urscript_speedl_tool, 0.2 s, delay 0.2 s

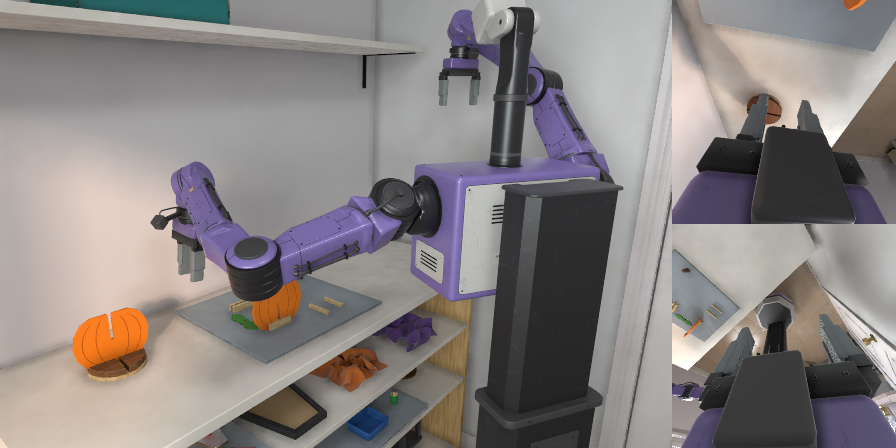R 367 45 1531, 0 100 0, 94 0 34, 94. L -333 411 1062, -10 99 -3, 71 4 -70, 44. Base. Camera 599, 0 27 96, 100 0 0

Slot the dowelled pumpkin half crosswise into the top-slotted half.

speedl(in_tool([0.000, 0.000, 0.000, 0.00, 0.00, 0.00]), a=5) # right
rq_move(0) # right
speedl(in_tool([0.222, 0.071, -0.028, -0.06, 0.08, -0.05]), a=5) # left
rq_move(135) # left
set_base([0.000, 0.000, 0.00])
